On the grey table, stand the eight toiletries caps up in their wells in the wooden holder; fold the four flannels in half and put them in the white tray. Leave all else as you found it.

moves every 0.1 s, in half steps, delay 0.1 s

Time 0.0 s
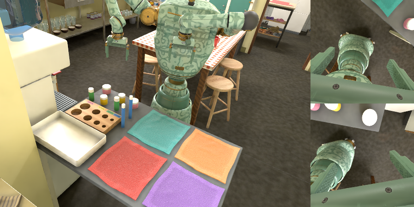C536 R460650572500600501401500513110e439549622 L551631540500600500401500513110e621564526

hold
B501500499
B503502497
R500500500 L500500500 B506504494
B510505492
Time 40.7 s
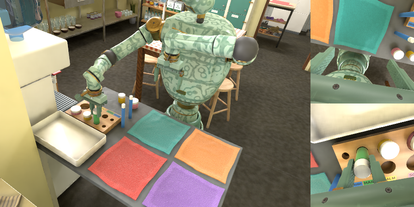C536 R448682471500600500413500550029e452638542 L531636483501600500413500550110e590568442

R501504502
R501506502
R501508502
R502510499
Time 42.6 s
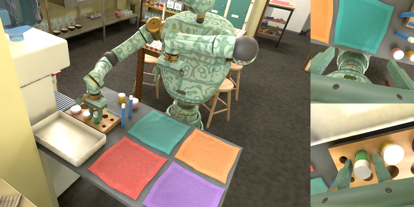C536 R447688471500600500413500550042e453641543 L531636483501600500413500550110e590568442

hold
hold
hold
R500486500
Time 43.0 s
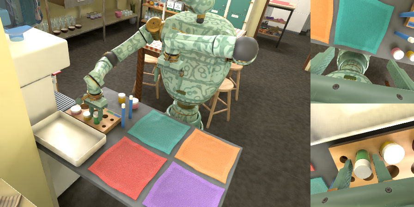C536 R448687471500600500413500550042e453641543 L531636483501600500413500550110e590568442

R501472502
R503458508
R507452519500500500505
R518462542
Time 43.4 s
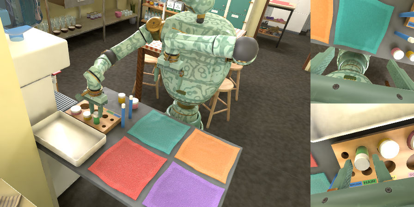C536 R448681472500600500413500550042e452638543 L531636482501600500413500550110e590568442

R527476567502500499508e477492560
R532488580e481496571
R532496582500500500504
R532500582
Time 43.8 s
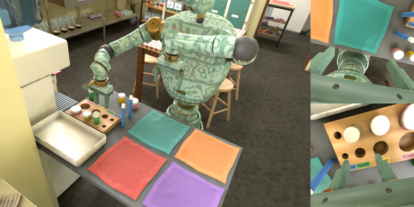C536 R453677484500600500413500550052e447636554 L531636483501600500413500550110e590568442

R533500584502500499504
R533500584
R532500582501500497504
R535506583e498478575
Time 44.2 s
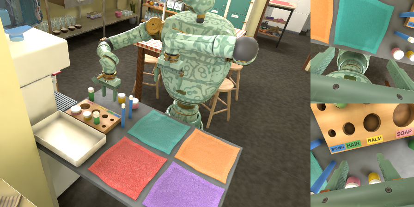C536 R459677501499600500413499550060e444632571 L531636483501600500413500550110e590568442

R535514583e504478573
R533524577
R533532571
R529532562
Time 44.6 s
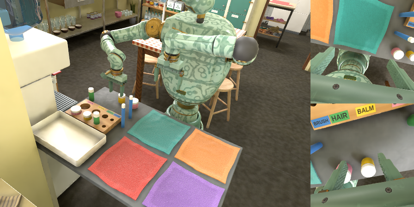C536 R467680520500600500413500550064e444626587 L531636483501600500413500550110e590568442

R523528551501500502500
R518522536
R514516527
R507508514
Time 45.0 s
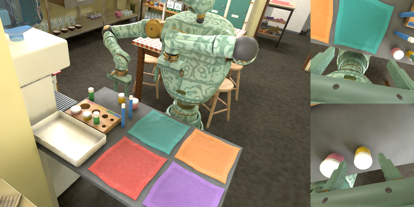C536 R472686530499600500413499550064e445621596 L531636483501600500413500550110e590568442

R502502506
hold
hold
R500504500500500500497
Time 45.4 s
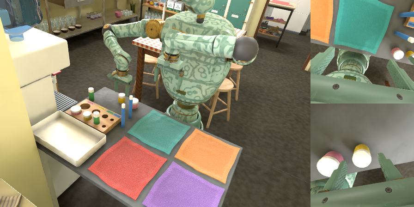C536 R472687532499600500413499550064e445620597 L531636483501600500413500550110e590568442

R500512500499500498496
R502518499499500498497
R503522501499500498496
R503524501
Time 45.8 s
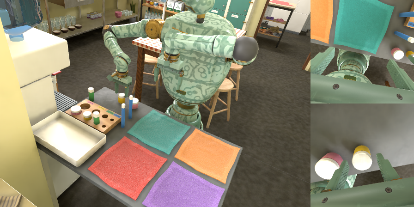C536 R473690531500600500413500550056e445621597 L531636483501600500413500550110e590568442

R500524500
R500520500
R503514501
hold
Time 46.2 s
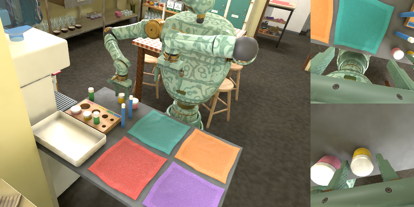C536 R473694531501600500413501550056e446624597 L531636483501600500413500550110e590568442

R500500500
hold
R500500500500500500496
hold
R500498500500500500496
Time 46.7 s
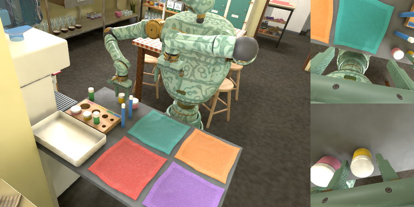C536 R473695531501600500413501550056e446624597 L531636483501600500413500550110e590568442

hold
R501498502501500502496
hold
R502500499500500500496
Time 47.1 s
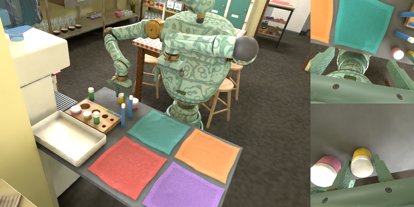C536 R473695531500600500413500550044e446624597 L531636483501600500413500550110e590568442

hold
R500500500500500500496
hold
R500500500500500500496
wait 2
R500488500
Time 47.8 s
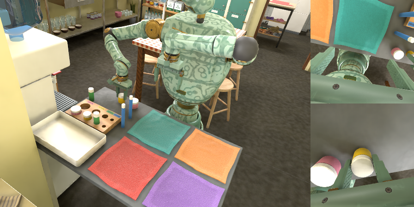C536 R473695531500600500413500550041e446625597 L531636483501600500413500550110e590568442

R499476498
R495464493
R488456485
R473458467
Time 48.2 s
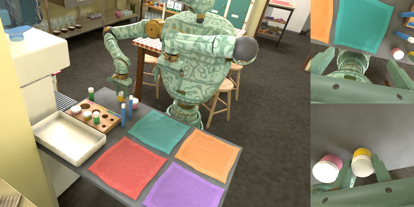C536 R472691531500600500413500550041e445623596 L531636483501600500413500550110e590568442

R461464451
R456470444
R455474442498500501500
R454478440
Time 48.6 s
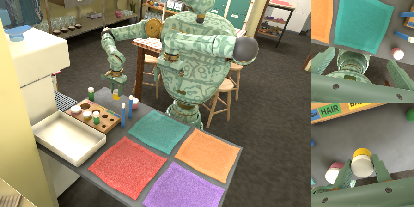C536 R466684523500600501413500550041e444624590 L531636483501600500413500550110e590568442

R454484440
R452490439
R452494439e505528443
R452498439
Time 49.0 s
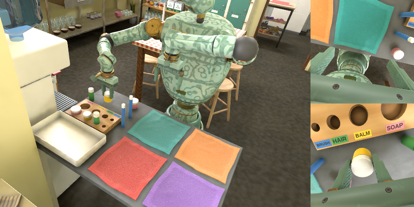C536 R455680508501600500413500550041e443629580 L531636483501600500413500550110e590568442

R454502440
R461510451
R471518462
R484522478
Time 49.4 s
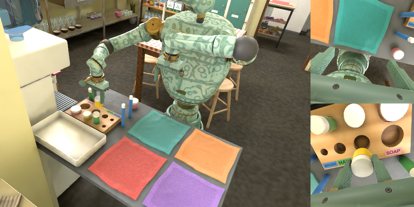C536 R446680497501600500413501550041e445634567 L531636483501600500413500550110e590568442

R493522492
R498516501500500500500
hold
hold
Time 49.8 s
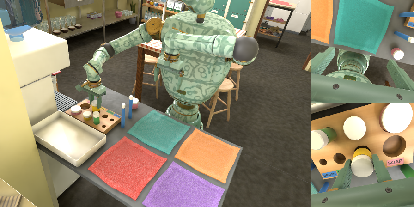C536 R442684492500600500413500550041e446637564 L531636483501600500413500550110e590568442

hold
R500502500
R502506499
R502508499
R502510499
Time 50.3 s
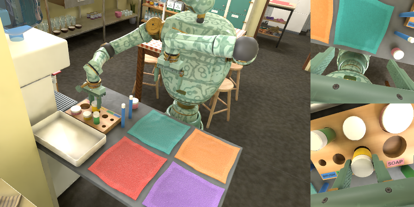C536 R442685492500600500413500550041e446637564 L531636483501600500413500550110e590568442

R500508500
R501506502
R501504502
R500504500
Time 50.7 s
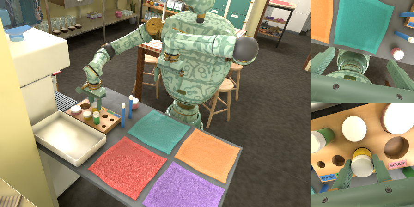C536 R442687492500600500413500550041e447638564 L531636483501600500413500550110e590568442

R500504500
R500504500
R501506502
R503508501
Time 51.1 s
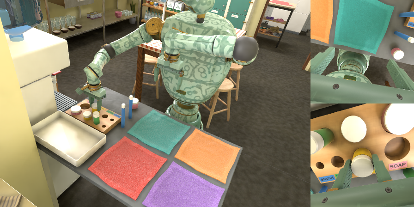C536 R442689492500600500413500550041e447639564 L531636483501600500413500550110e590568442

R503510501
R500510500
R500510500e506512500
R500510500
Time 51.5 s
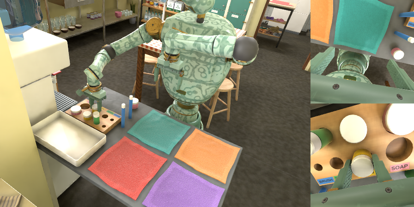C536 R442691492500600500413500550041e448640564 L531636483501600500413500550110e590568442

R501508502
R501506502
hold
hold
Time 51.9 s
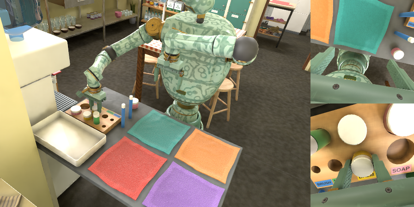C536 R442693492500600500413500550041e449641564 L531636483501600500413500550110e590568442

hold
hold
R502500499500500500512
hold
R500500500
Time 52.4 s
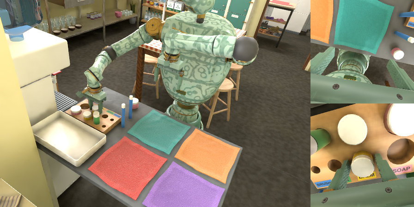C536 R443693492500600500413500550053e449641564 L531636483501600500413500550110e590568442

hold
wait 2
R501488502
R501474502
R504462505
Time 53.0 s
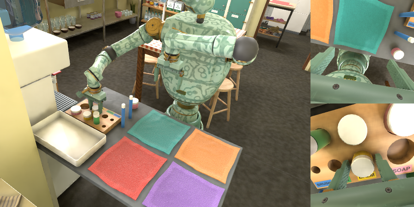C536 R442692492500600500413500550053e449641564 L531636483501600500413500550110e590568442

R512456510500500500505
R529462528
R546476545500500500505
R555490557
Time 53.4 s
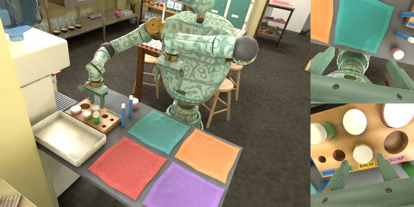C536 R445684495500600500413500550058e446636568 L531636482501600500413500550110e590568442

R556500560500500500505e498488554
R558504560e502490552
R557504558501500497504
R557502558
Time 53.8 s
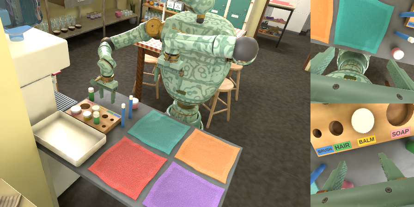C536 R456683506499600499413500550068e445633579 L531636483501600500413500550110e590568442

R558504560502500499504
R562506552500500500500
R566508542
R573512524
